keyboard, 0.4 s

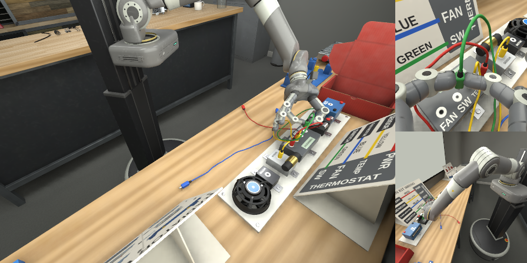R 357 428 495, -9 44 -89, -100 -2 9, 7, tips 0 -18 157, 30 95 176, 0 13 159, -30 95 176. Base. Camera 1356, -4 67 74, 100 5 0

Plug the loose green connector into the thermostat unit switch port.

> f12 w1 i1 j1 x7 thumb 0 8 -5 middle 0 -11 -9 ring 0 -1 0
